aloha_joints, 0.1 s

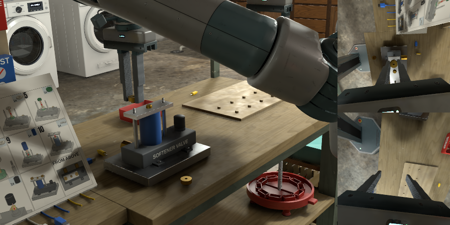R joints 116 54 -96 117 -70 97 -26, 506 -287 239, 0 0 -100, 100 -1 0, 90. L joints 124 37 -118 104 -65 79 154, 581 205 204, -1 0 -100, 100 9 -1, 25. Torso joints 675. Base. Camera -237 949 538, 65 -69 -32, -74 -68 -4
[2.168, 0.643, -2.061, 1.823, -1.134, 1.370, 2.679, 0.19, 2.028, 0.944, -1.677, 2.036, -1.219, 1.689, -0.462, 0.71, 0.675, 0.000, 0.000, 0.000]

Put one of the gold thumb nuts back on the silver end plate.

[2.163, 0.642, -2.075, 1.823, -1.141, 1.347, 2.690, 0.00, 2.029, 0.945, -1.676, 2.036, -1.217, 1.690, -0.462, 0.71, 0.675, 0.000, 0.000, 0.000]
